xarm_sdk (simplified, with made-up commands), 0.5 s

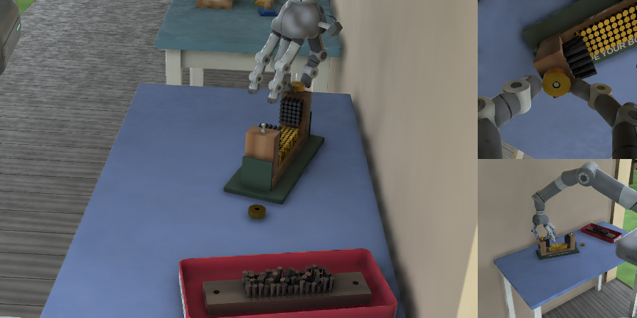R 718 180 150, 0 0 -100, -83 -56 0, 31, tips 0 -30 176, 30 94 176, 0 25 177, -30 94 176. Camera 414 -1291 729, 11 88 -46, 99 -11 4
arm.set_servo_cartesian([717.8, 179.7, 150.4, 179.8, 0.2, -56.0])
arm.set_gripper_position(174)
arm.move_thumb(0.0, -30.0, 176.0)
arm.move_index(30.3, 94.1, 175.8)
arm.move_middle(0.0, 24.5, 177.3)
arm.move_ring(-30.3, 94.5, 176.0)

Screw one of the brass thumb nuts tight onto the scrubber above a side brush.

arm.set_servo_cartesian([719.7, 177.8, 149.9, 180.2, -0.2, 7.4])
arm.set_gripper_position(223)
arm.move_thumb(0.0, -33.1, 176.0)
arm.move_index(30.3, 123.4, 158.4)
arm.move_middle(0.0, 30.4, 178.1)
arm.move_ring(-30.3, 122.7, 158.5)
